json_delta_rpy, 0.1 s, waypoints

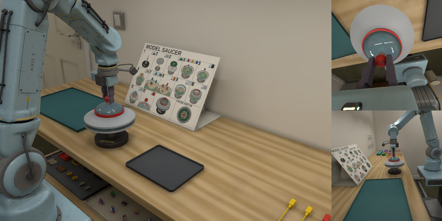R 444 126 168, 0 0 -100, -4 -100 0, 25. Base. Camera -133 -666 552, 67 62 -41, 68 -74 0

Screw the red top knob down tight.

{"arm": {"position": {"x": 0.5, "y": 0.6, "z": 0.0}, "rotation": {"roll": 0.0, "pitch": 0.0, "yaw": -4.4}, "grip": 0.00}, "base": {"forward": 0.0, "left": 0.4, "turn_left": 0.0}}
